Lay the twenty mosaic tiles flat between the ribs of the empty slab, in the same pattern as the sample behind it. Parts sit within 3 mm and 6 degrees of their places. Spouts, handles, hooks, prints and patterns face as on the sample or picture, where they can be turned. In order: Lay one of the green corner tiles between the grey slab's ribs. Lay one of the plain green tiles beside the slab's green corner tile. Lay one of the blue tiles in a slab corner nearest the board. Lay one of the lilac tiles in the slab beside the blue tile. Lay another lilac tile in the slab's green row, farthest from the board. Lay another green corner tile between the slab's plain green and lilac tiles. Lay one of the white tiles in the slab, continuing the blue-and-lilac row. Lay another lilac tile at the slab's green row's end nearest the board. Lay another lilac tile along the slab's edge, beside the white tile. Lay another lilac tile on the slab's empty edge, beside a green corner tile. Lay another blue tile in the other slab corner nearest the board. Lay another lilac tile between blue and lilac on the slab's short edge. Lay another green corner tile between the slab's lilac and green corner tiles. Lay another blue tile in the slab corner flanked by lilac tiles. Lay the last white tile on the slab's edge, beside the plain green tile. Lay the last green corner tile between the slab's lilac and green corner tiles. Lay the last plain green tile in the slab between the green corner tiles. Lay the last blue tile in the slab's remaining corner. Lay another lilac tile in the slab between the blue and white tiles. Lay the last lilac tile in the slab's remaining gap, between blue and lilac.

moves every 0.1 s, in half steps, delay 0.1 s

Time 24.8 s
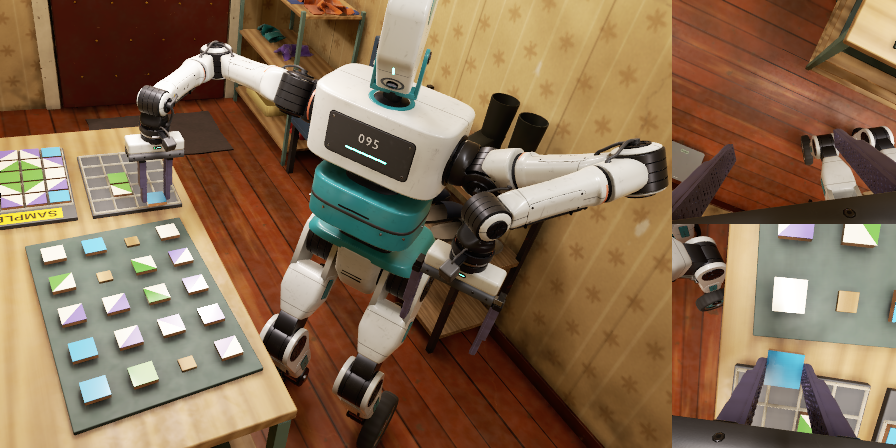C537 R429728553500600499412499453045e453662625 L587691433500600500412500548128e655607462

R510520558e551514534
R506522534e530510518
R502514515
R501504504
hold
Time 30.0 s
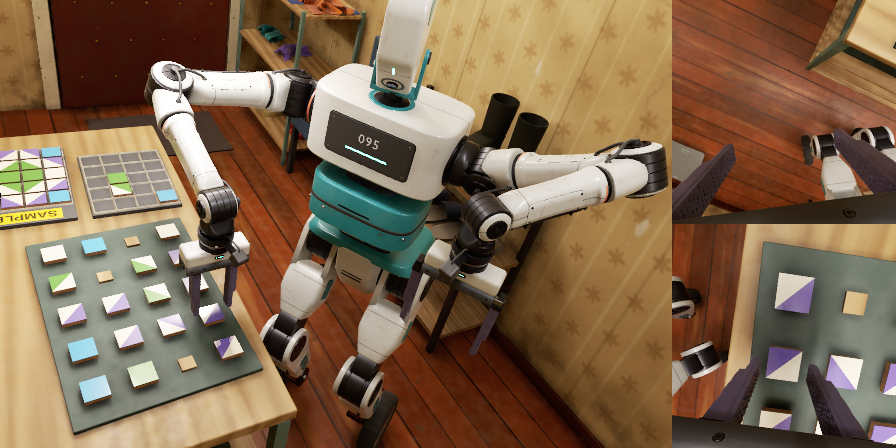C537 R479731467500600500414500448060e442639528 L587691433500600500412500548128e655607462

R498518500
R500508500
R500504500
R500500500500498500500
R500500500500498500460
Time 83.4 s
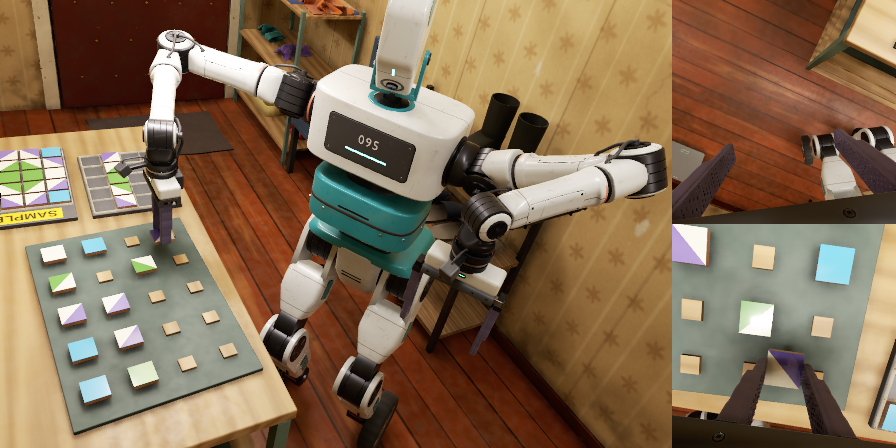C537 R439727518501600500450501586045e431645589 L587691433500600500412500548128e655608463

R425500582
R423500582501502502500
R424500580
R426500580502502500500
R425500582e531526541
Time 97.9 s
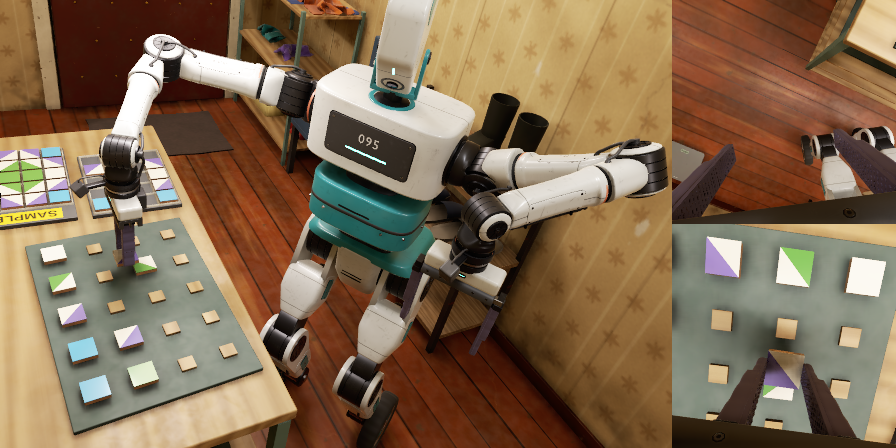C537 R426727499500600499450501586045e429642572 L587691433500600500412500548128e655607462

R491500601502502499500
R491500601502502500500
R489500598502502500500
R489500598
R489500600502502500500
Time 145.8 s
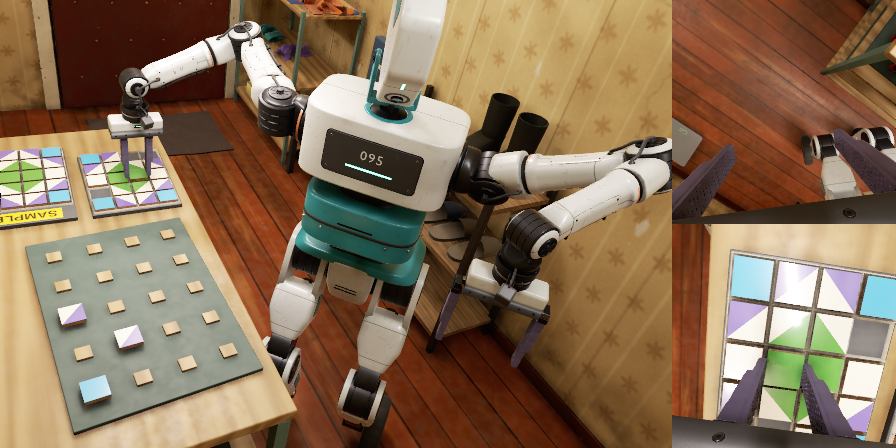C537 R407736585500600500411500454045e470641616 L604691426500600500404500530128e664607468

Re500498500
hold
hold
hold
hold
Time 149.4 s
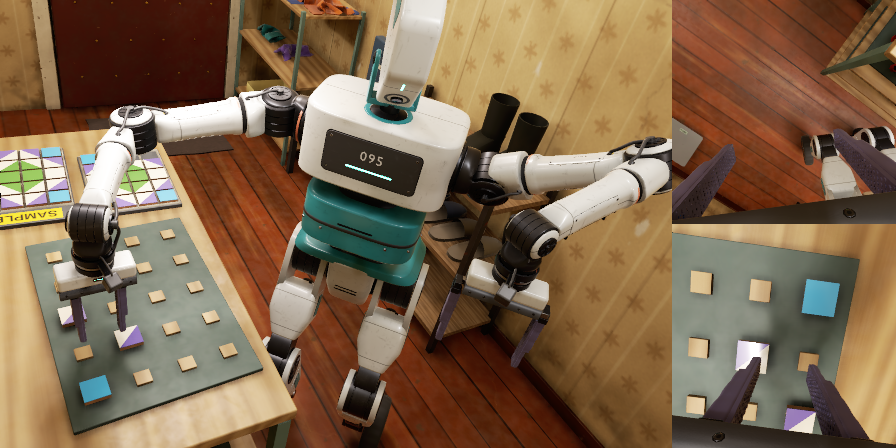C537 R433727435501600500414501449060e428658513 L604691426500600500404500530128e664607468

R515506407
R512508421
R507512440
R504514460
R501508482
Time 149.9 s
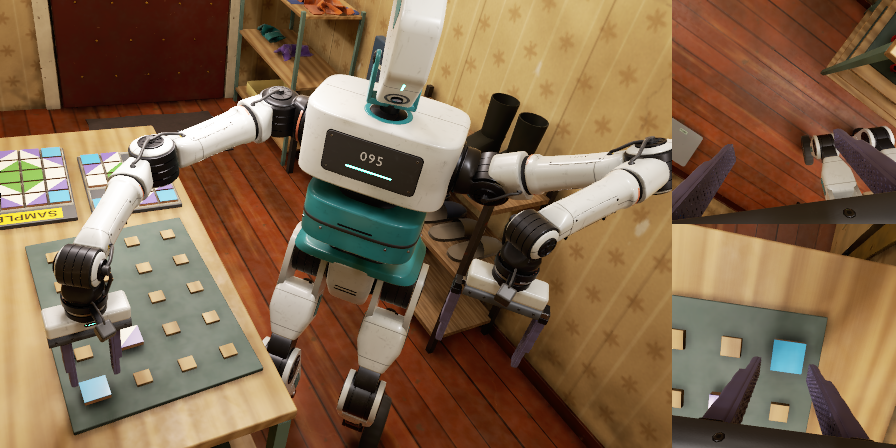C537 R436729414500600501414501448060e444659489 L604691426500600500404500530128e664607468

hold
R498500500
hold
hold
R498518500500498500500
R498534500
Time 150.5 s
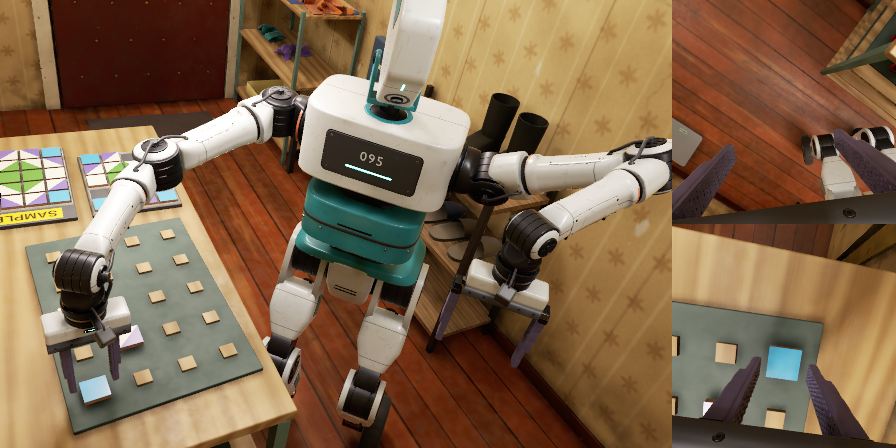C537 R437730413500600500414500448060e447659487 L604691426500600500404500530128e664607468

R500532500
R500520500
R500508500
hold
R500500500498500500460
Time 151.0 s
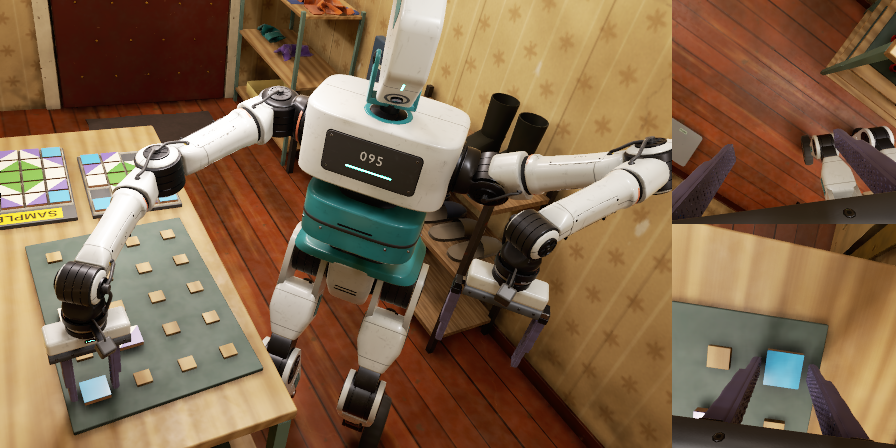C537 R436736413500600500415500448060e448662486 L604691426500600500404500530128e664607468

R500500500498500500460
R500500500500500500460
R500500500500500500460
R500498500500500500490
R499488504500500500490
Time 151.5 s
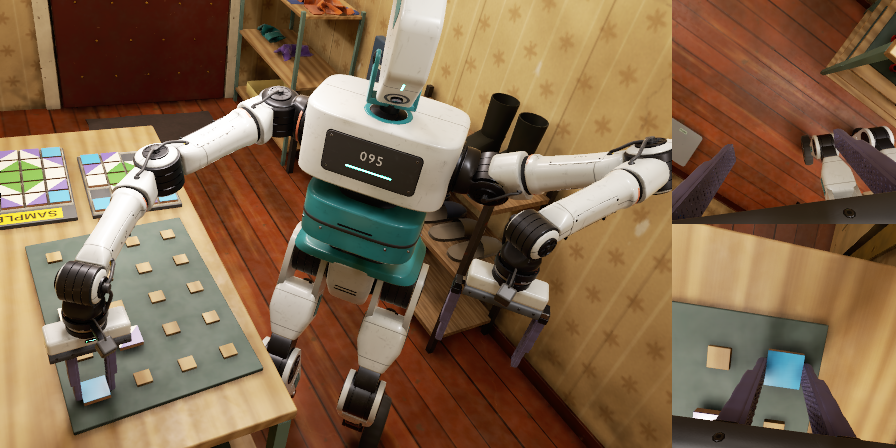C537 R436736413500600500415500447045e447662487 L604691426500600500404500530128e664607468

R499474510500500500490
R494466533
R491466560
R487474585500502498500
R486482604
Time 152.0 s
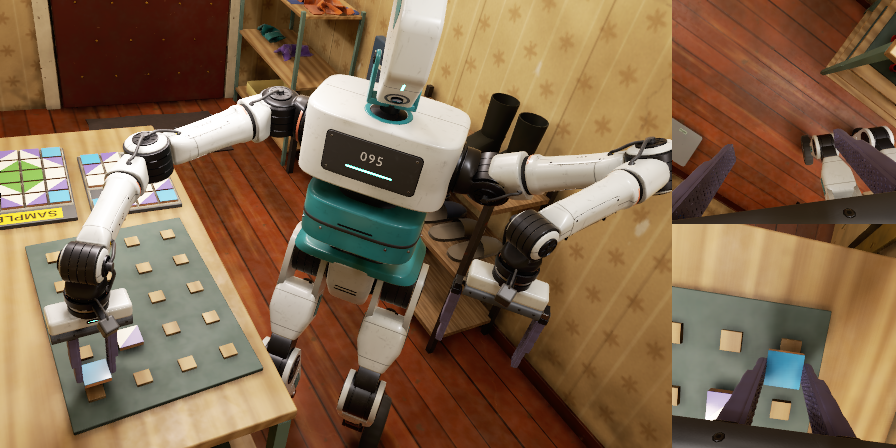C537 R435730420499600499415499447045e439659495 L604691426500600500405500530128e664607468

R486492612
R486498612
R484500611502502499500
R484500611
R484500611
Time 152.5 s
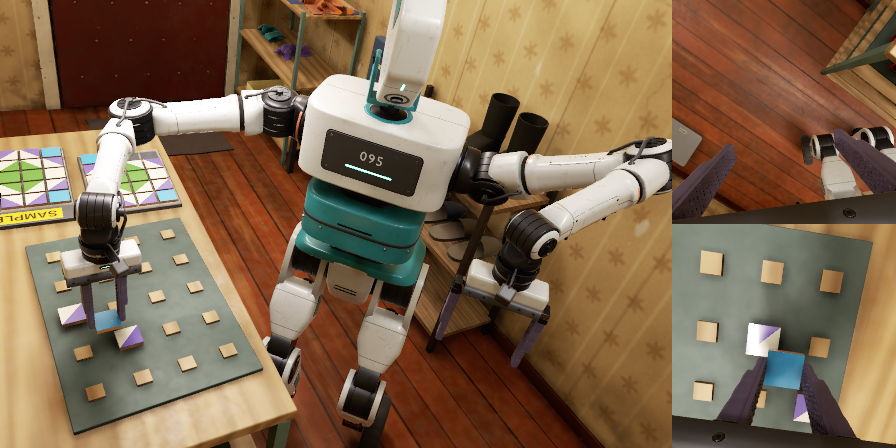C537 R431727449499600499414499449045e424658525 L604691426500600500404500530128e665607468

R484502611502502499500
R484502610
R484502610
R484500611
R484500610
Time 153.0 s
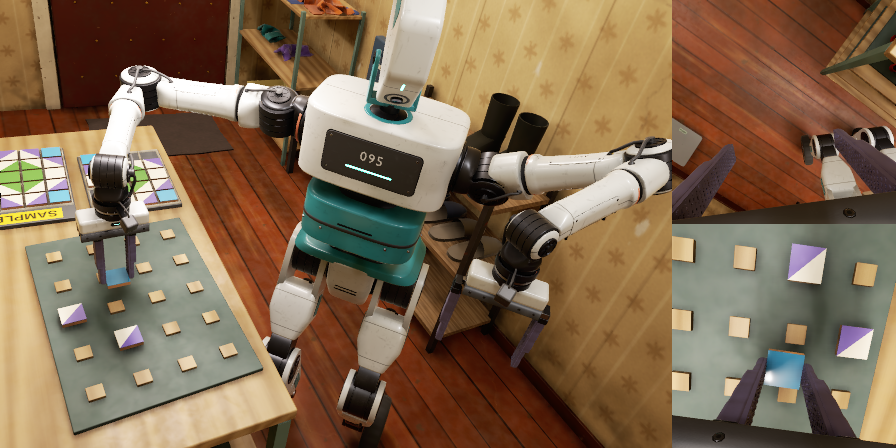C537 R426727479500600499414499450045e422653555 L604691426500600500404500530128e665607468

R484500610502502499500
R483500609e539472599
R483500609e549472599
R485500608500502500500e557472593
R484500610e562472582
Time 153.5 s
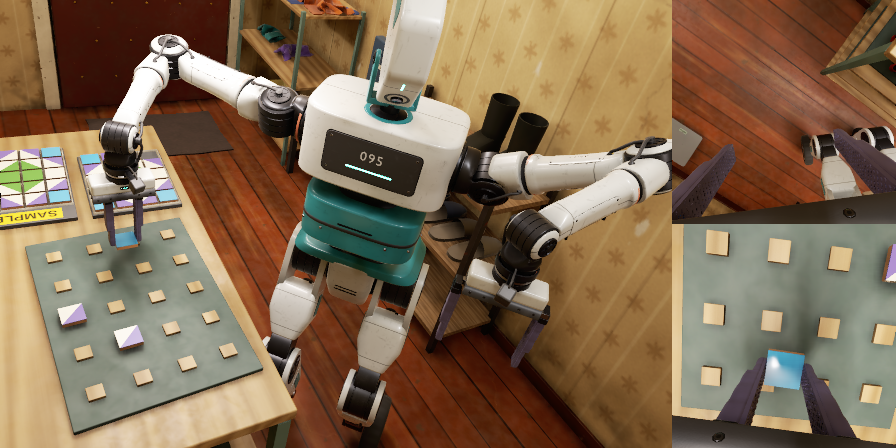C537 R422727510500600499413500450045e431644583 L604691426500600500404500530128e664608468

R483500609e567474577
R483500609e569478569
R483500609500502500500e573478562
R484500610e572480551
R484500610502502500500e569486544
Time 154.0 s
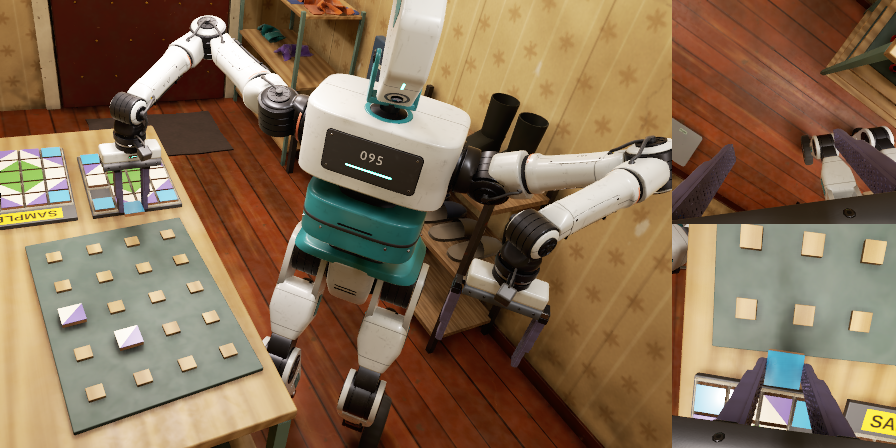C537 R417728540500600499413499451045e451637604 L604691426500600500404500530128e664607468

R483500609e565490537
R483500609e562496532
R483498609
R485500606e541472510
R488502596502502499500e516424486
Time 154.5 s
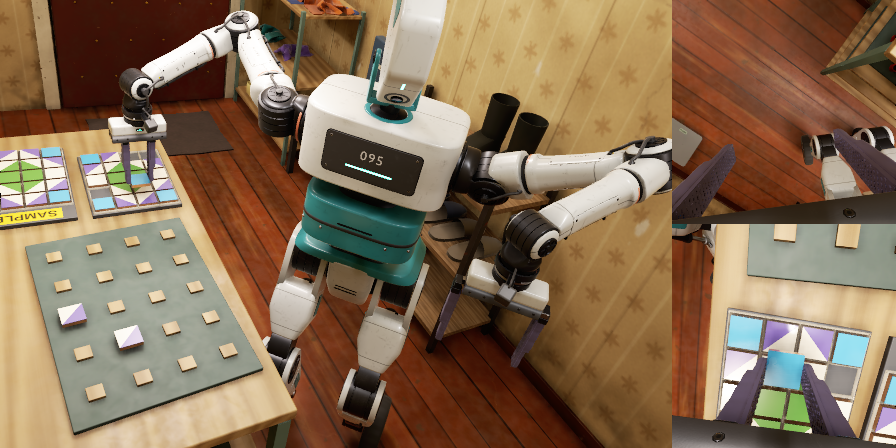C537 R413727570500600499412499452045e469635614 L604691426500600500404500530128e664607468

R487500583e494404466
R485498583e490426466
R485502593e497460481
R485508601500502502500e499490496
R486514594e494504499
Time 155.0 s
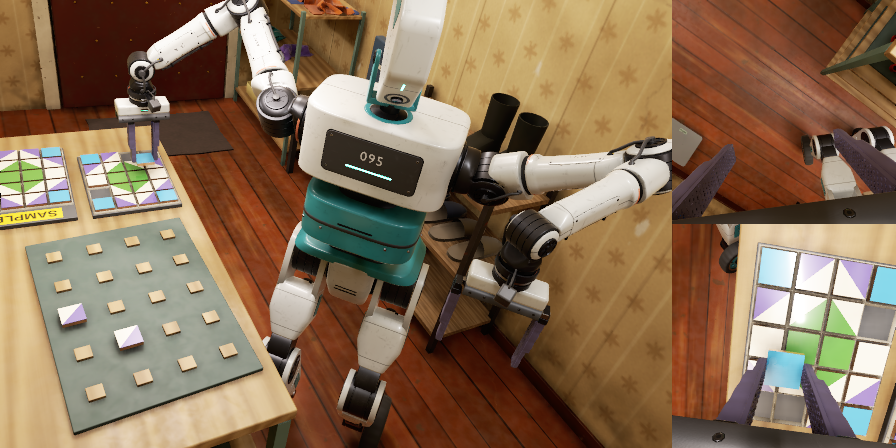C537 R409728595501600500412500453045e470618609 L604691426500600500404500530128e664607468

R488518578e483504494
R491520553e477504492
R496518532e481502493
R499510512e489502495
R500502502e497500497
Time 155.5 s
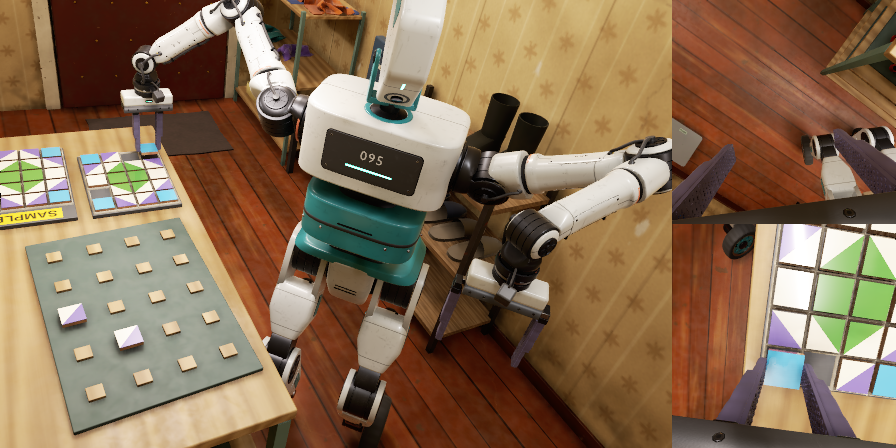C537 R406733614500600500411500454045e466620608 L604691426500600500404500530128e664607468

hold
hold
R502510500
R502520500
R502520500
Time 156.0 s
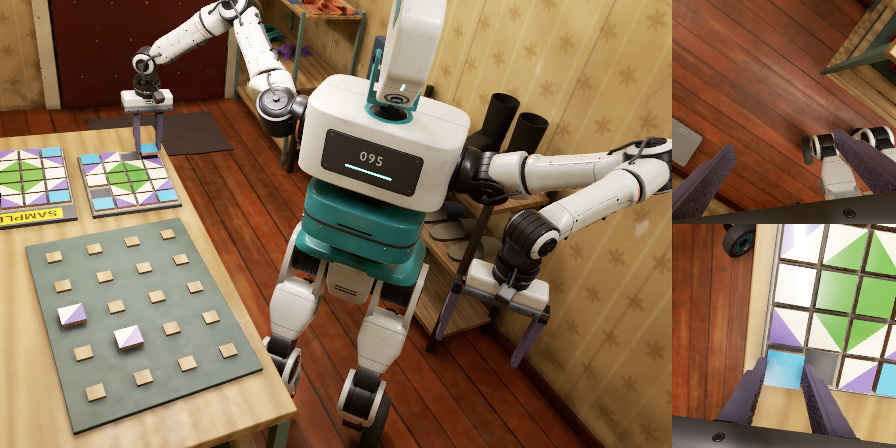C537 R407734614500600500411500454045e465620608 L604691426500600500404500530128e664607468

R502514500
R502508500
R500506500500500500510
R498504500500500500509
hold
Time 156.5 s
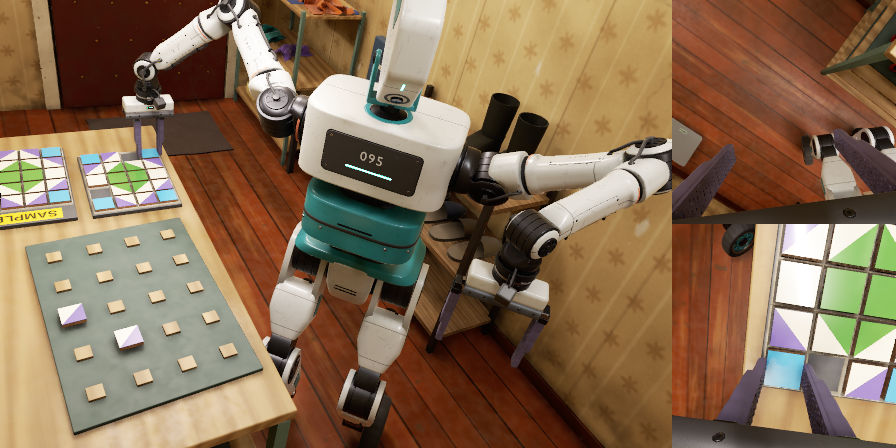C537 R407737615500600500411500454045e464622608 L604691426500600500404500530128e664607468

hold
hold
hold
hold
hold
R500486498
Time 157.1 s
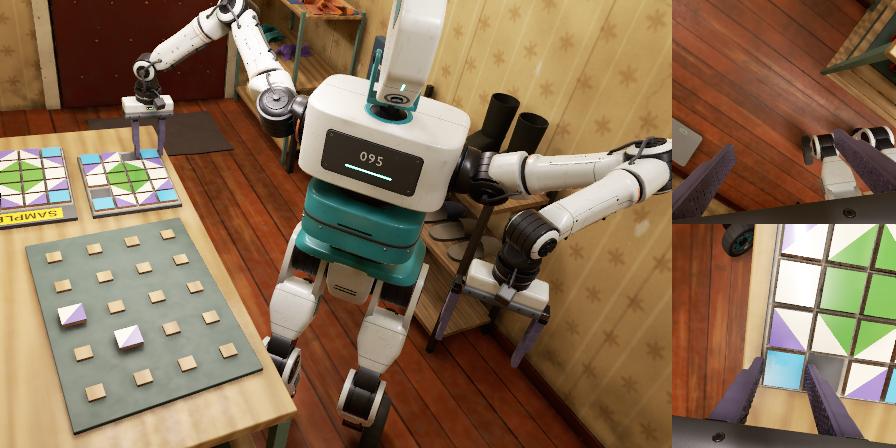C537 R407738614500600500411500454054e464622608 L604691426500600500404500530128e664607468

R502472490500500500506e502474490
R505466470e503462482
R506464444
R510468420
R512476406
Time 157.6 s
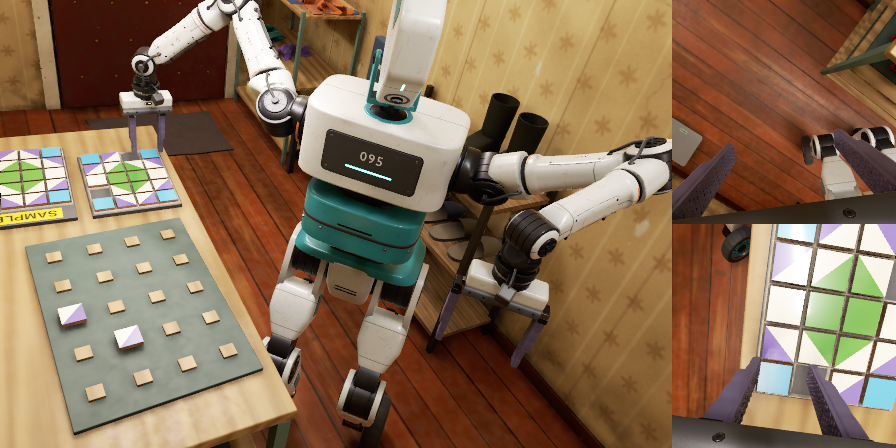C537 R408730605500600500411500454060e465615604 L604691426500600500404500530128e664607468

R514488396498498500500
R515496392
R515500394
R516500395500498500500
R516500395
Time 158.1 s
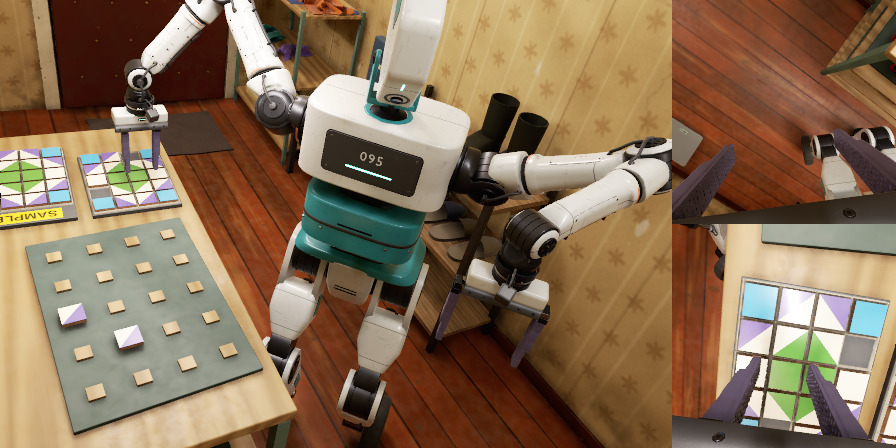C537 R412727577500600500412500453060e460604593 L604691426500600500404500530128e664607468

R516500395
R518500395
R518500395498498500500
R518500395
R521500394
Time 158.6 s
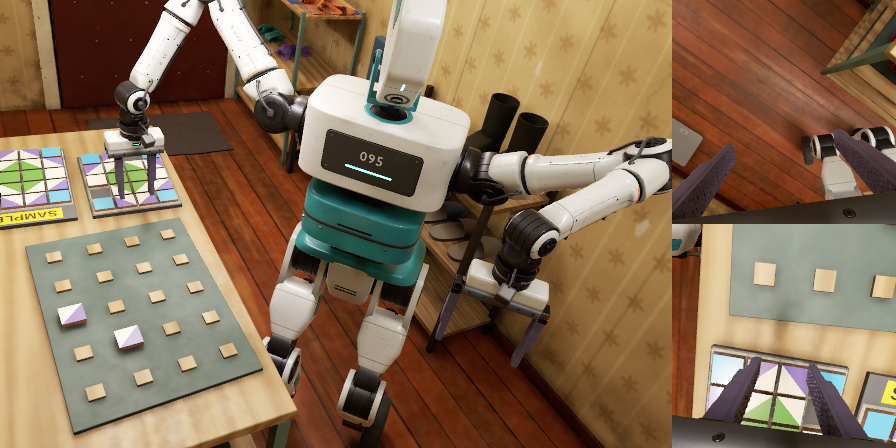C537 R417727548500600501413500452060e451599578 L604691426500600500404500530128e664607468

R521500394
R520500396498498500500
R522500396
R523500394
R523500394
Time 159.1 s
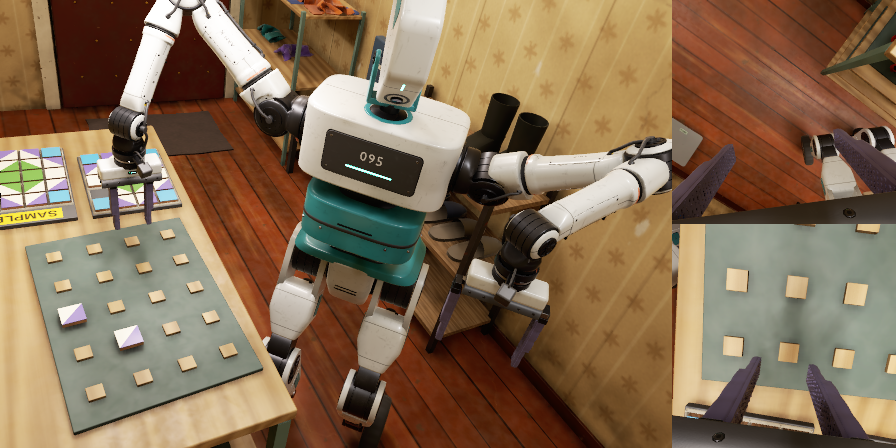C537 R423727519500600501413500451060e442600562 L604691426500600500404500530128e664607468

R521500394498498500500
R523500394e476520434
R525498395
R525498395498498501500
R525498393
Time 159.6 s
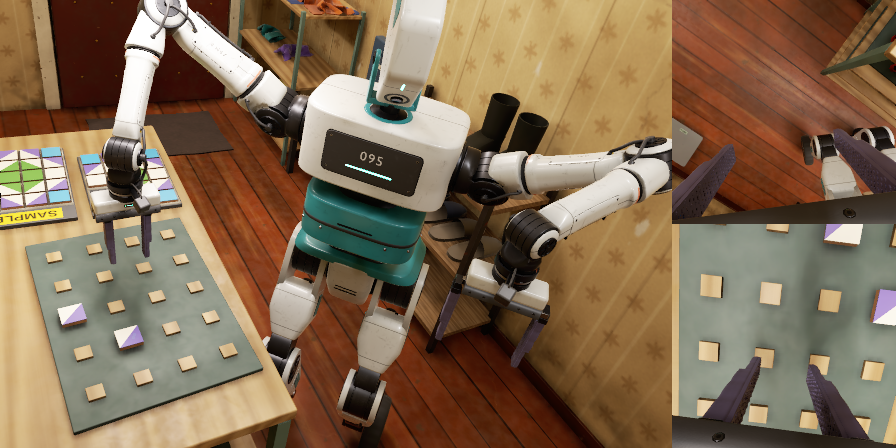C537 R429727490500600501413500450060e435605544 L604691426500600500404500530128e664607468

R527498393
R527498393498498500500e501524424
R529500396e499534430
R528502398e503538433
R526504407496498499500e503540439
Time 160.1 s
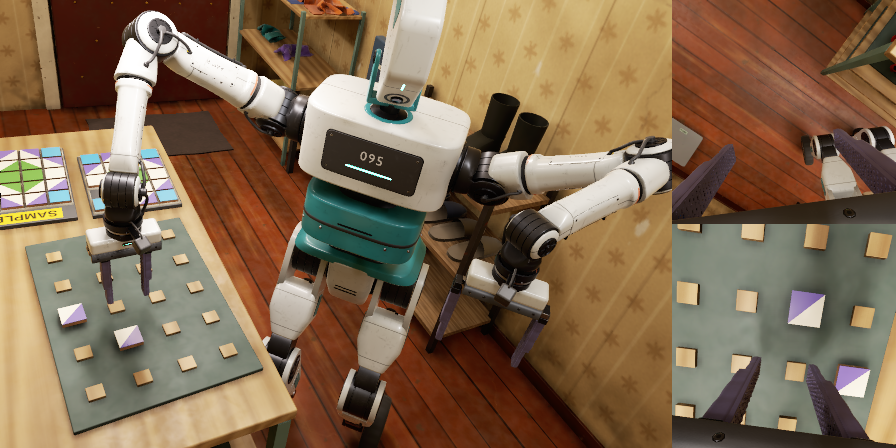C537 R437728462500600501414500449060e435612521 L604691426500600500404500530128e664607468

R523508419e508534446
R517510442e512522453
R512512462e510514468
R505508481
hold
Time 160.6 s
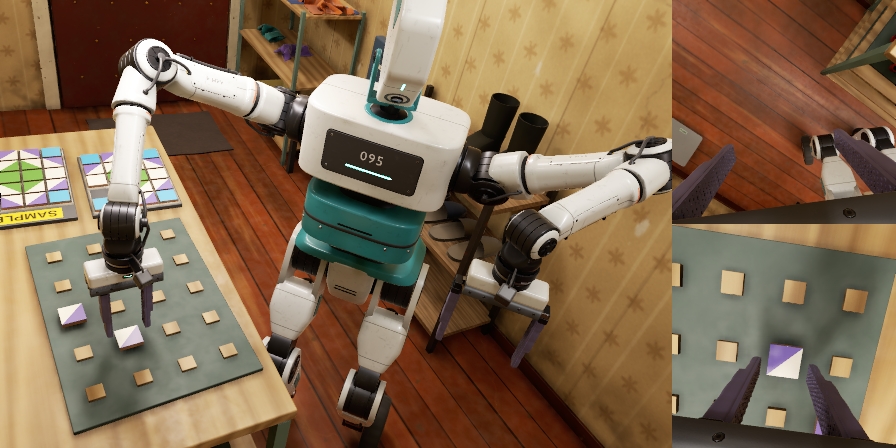C537 R442730445500600500414500448060e437620507 L604691426500600500404500530128e664607468

hold
hold
hold
R500516500500498500500
R500530500
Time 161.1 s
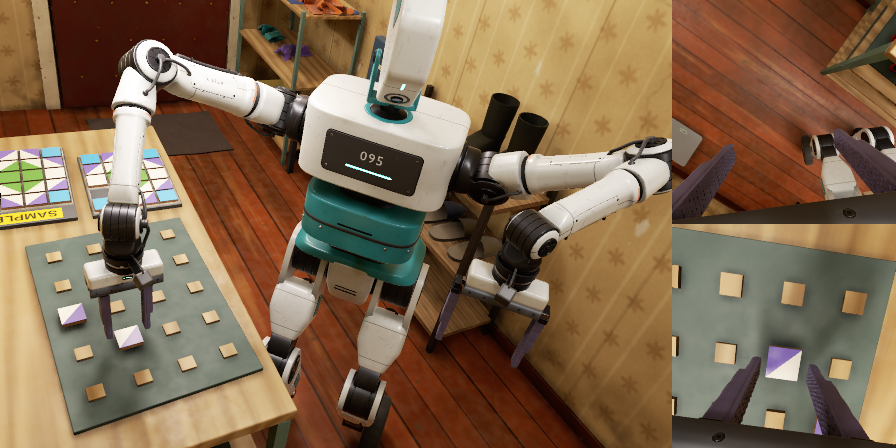C537 R442731445500600499414500448060e437620507 L604691426500600500404500530128e664607468

R500528500
R500518500
hold
hold
hold
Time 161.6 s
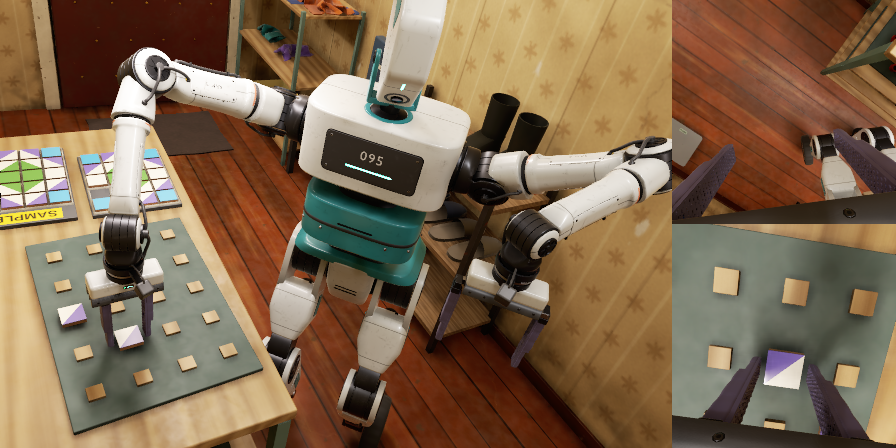C537 R442736445500600500415500448060e437623504 L604691426500600500404500530128e664607468

R500500500500500500460
R500500500500500500460
R500500500500500500460
hold
R500500500500500500460
R500500500500500500490
R500494502500500500490
R497482503500502500490
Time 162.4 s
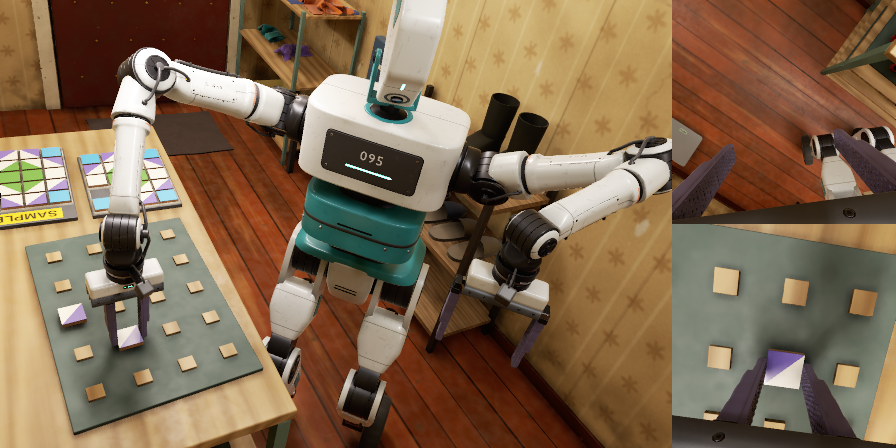C537 R442736445500600500415500448045e437623505 L604691426500600500404500530128e664607468

R491470518500508500500
R483468541500516500500
R472472563502526500500
R463478579502532500500
R459484587500536500500
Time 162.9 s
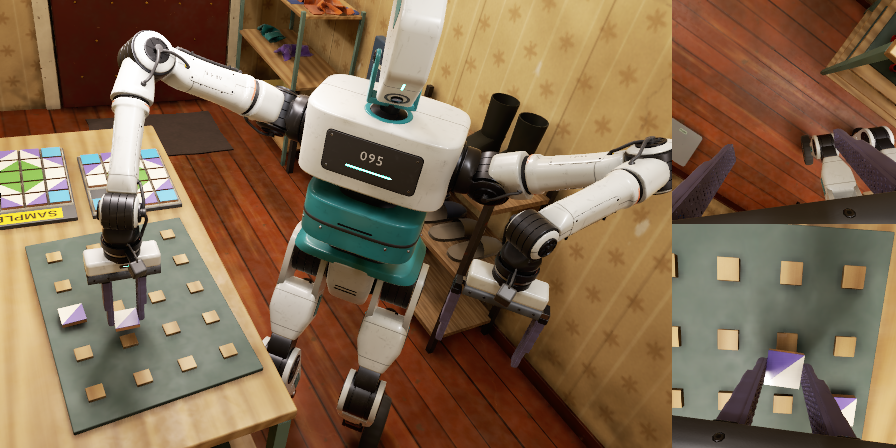C537 R438729453500600499409500458045e435617514 L604691426500600500405500530128e664607468

R461492589500536498500
R460498591502536499500
R458500591502536500500
R458500591502536500500
R459500589502536500500
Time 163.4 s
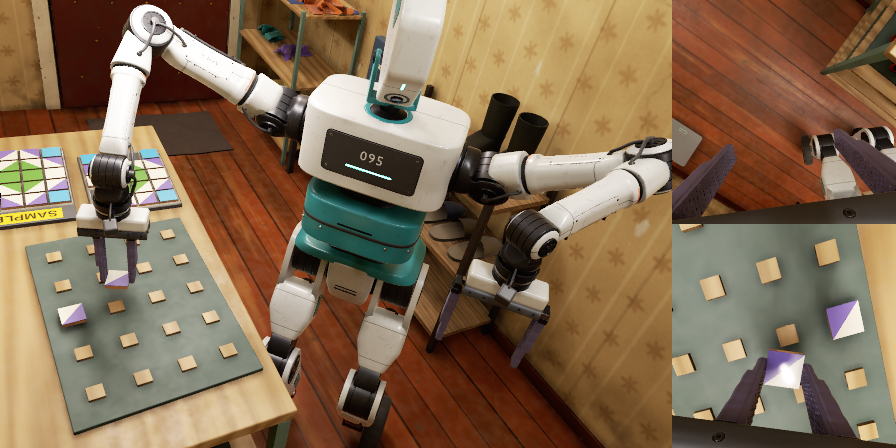C537 R427727477501600499400500491045e429615539 L604691426500600500404500530128e664607468

R459500589504536501500
R458500591504536501500
R458500592501536502500
R458500592501536502500
R458498591502538500500
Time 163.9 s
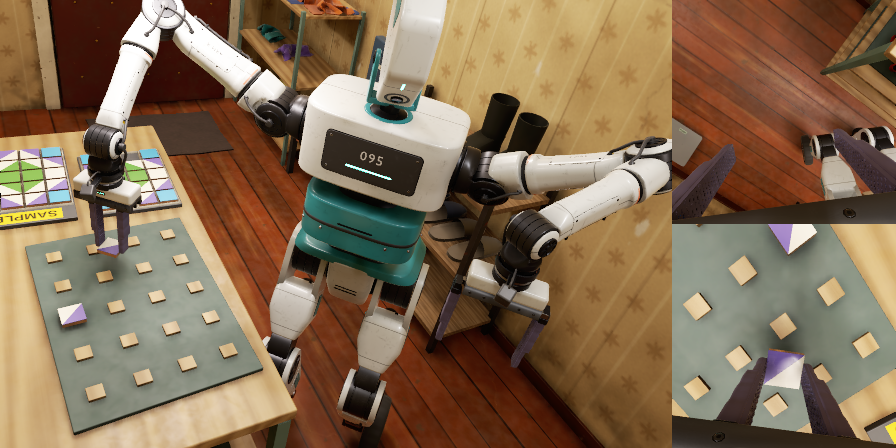C537 R416727502500600499403501525045e432612558 L604691426500600500404500530128e665607468

R456498590502538500500
R456500590502536500500
R458500591502536500500
R461500589502536500500
R461498589502536500500
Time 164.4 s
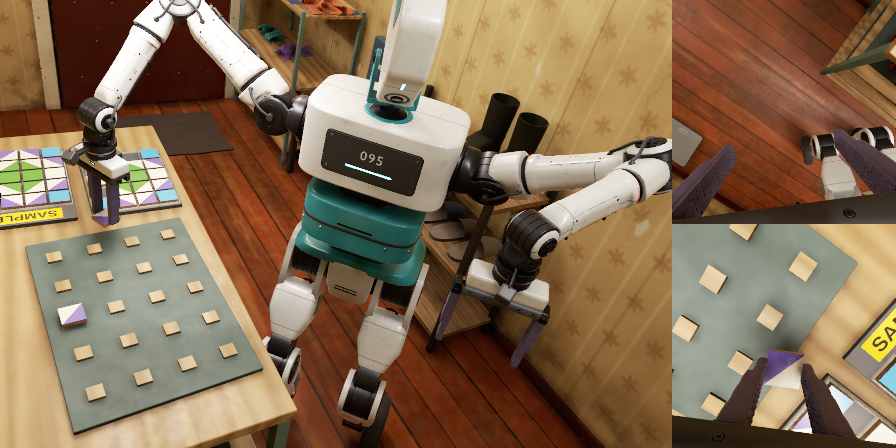C537 R405727527500600499418501558045e439607568 L604691426500600500404500530128e665607468

R459502589502536500500
R459506589502534500500
R462510583500532500500
R466512576500530500500
R473518559502524500500
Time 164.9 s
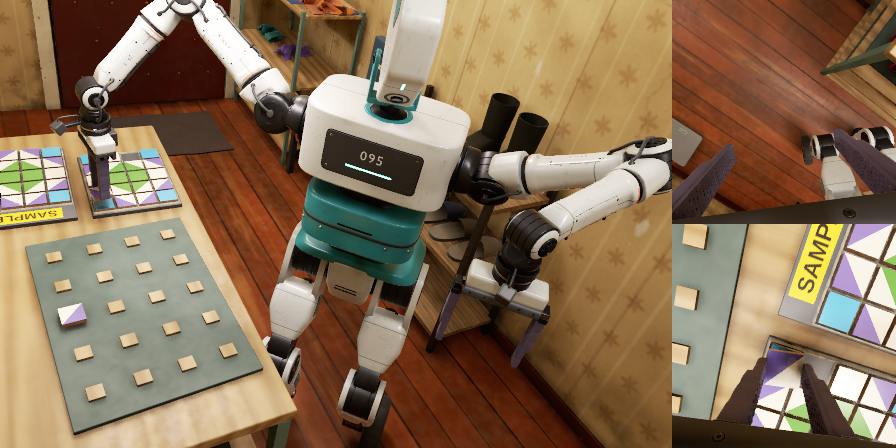C537 R394728551500600499442501581045e441608576 L604691426500600500404500530128e665607468

R482522539502516500500
R491516520502508500500
R496506507
hold
R500500500500500502500
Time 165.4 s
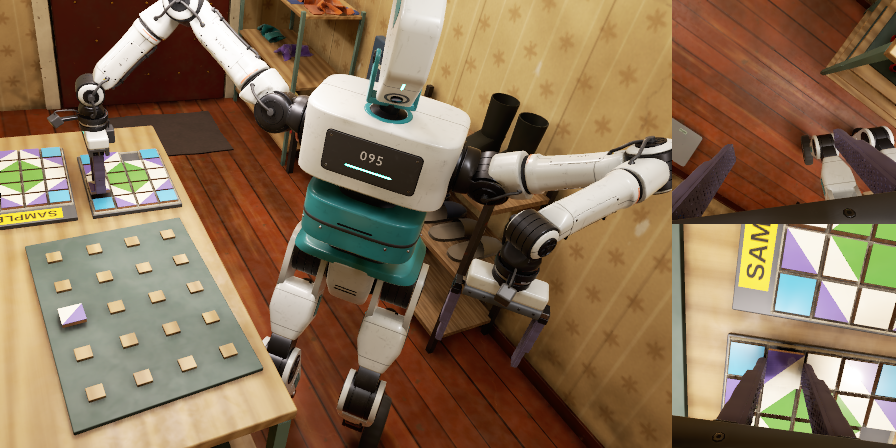C537 R389732561500600500454500589045e440612577 L604691426500600500404500530128e665607468

hold
hold
R502508500
R502516500500502500500
R502516500
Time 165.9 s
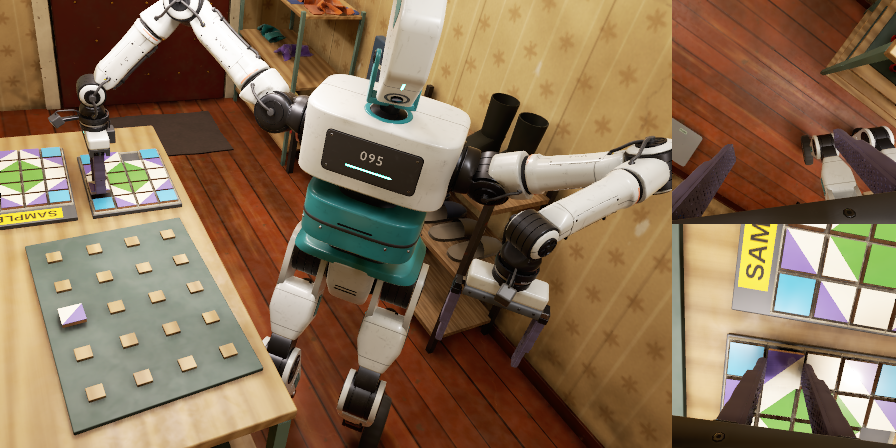C537 R390733561500600500454500589045e440612577 L604691426500600500404500530128e664607468

R502510500
R502506500
R500506500500500500510
R500504500500500498509
hold
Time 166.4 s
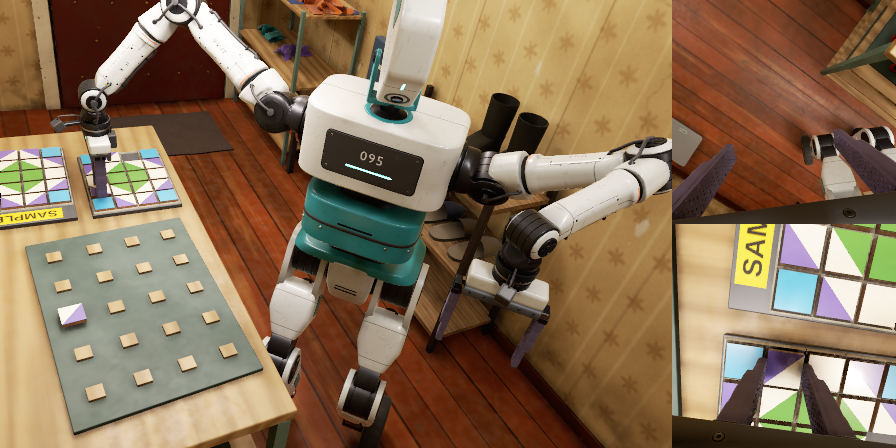C537 R390736561500600500454500589045e438613577 L604691426500600500404500530128e664607468

hold
hold
hold
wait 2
R500488498
R502474490500500502506
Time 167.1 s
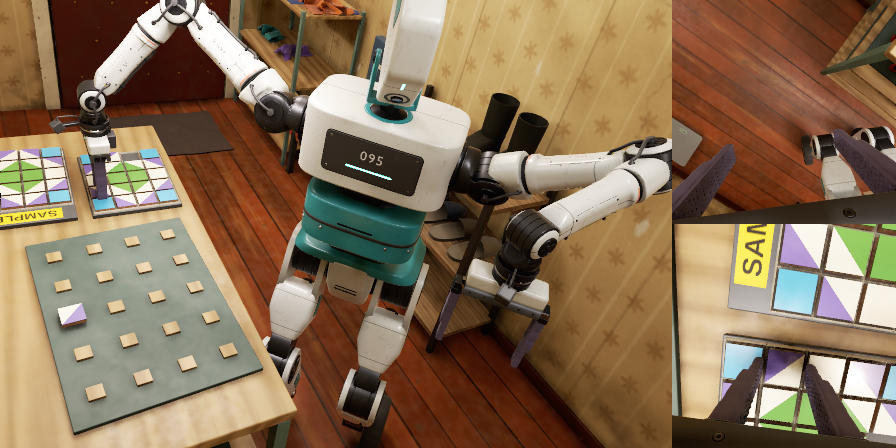C537 R390736561500600500454500589054e438614577 L604691426500600500404500530128e664607468

R505468470
R509468447500498500500
R515474425
R519480410
R519490402500498500500
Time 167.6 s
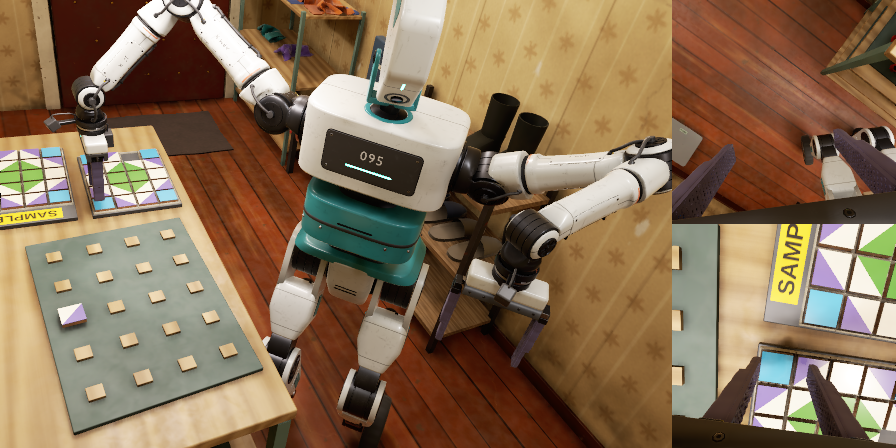C537 R393728547500600500454500589060e440608573 L604691426500600500404500530128e664607468

R519496402
R521500400499498498500
R519500402498498500500
R519500402498498500500
R519500400498498500500
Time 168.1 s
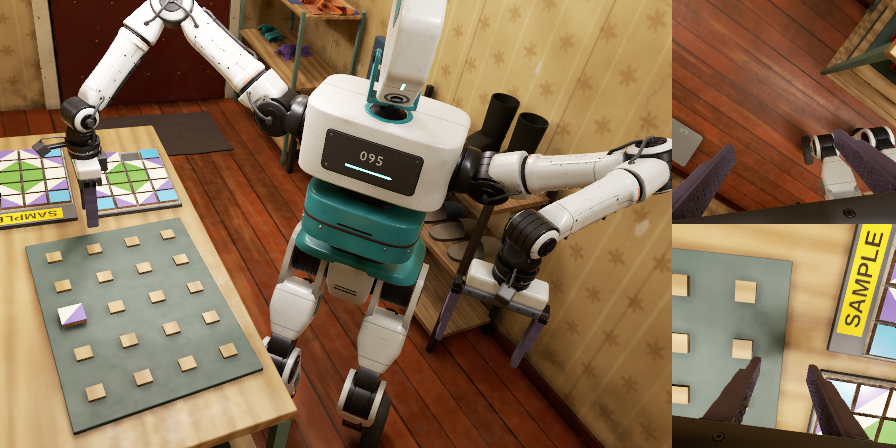C537 R398727520500600501452499588060e436608561 L604691426500600500404500530128e664607468

R519500400
R519498400498498500500
R519498400
R517500399498496501500
R517500399e499510423
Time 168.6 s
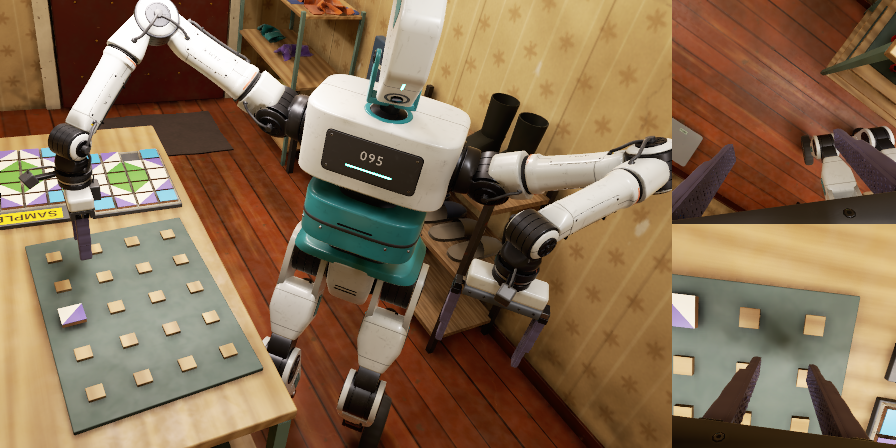C537 R404727490500600501450500587060e430613542 L604691426500600500404500530128e664607468

R519498400498498500500
R519500400498498500500
R519502402
R516506411498498500500
R515508423
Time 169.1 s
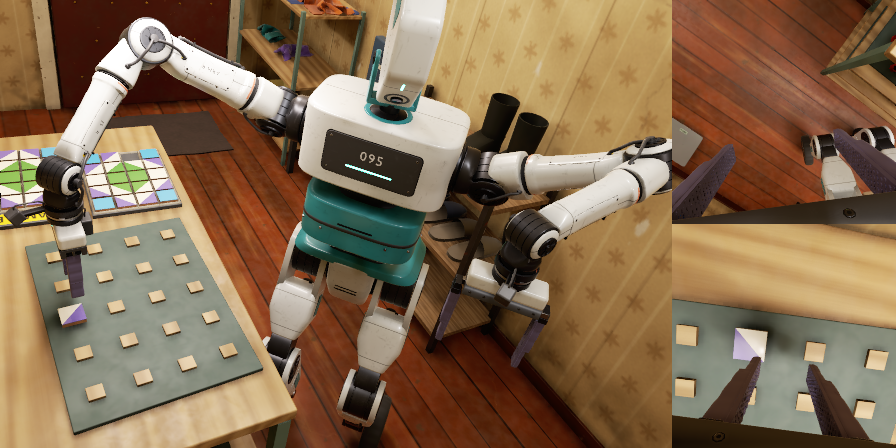C537 R409728465500600500449500586060e432616523 L604691426500600500404500530128e664607468

R512510445
R507512463
R503508482
hold
hold
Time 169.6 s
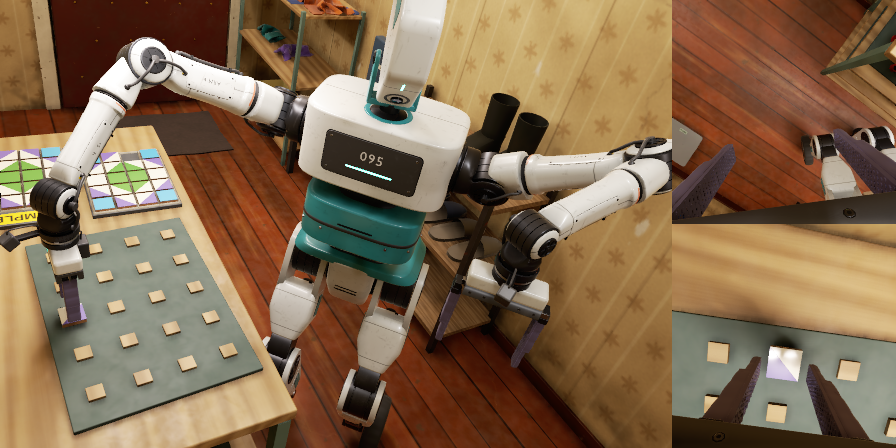C537 R411730454500600500448500586060e434620512 L604691426500600500405500530128e664607468

hold
hold
R500500500500498500500
R500508500
R500524500
R500532500
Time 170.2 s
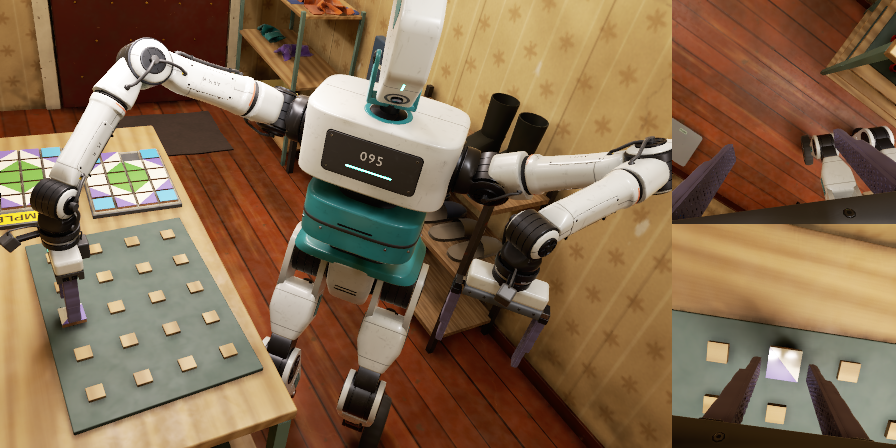C537 R411731454500600500447500585060e434621512 L604691426500600500404500530128e664607468

R500524500
R500512500
hold
R502502500
R500500500500500500460
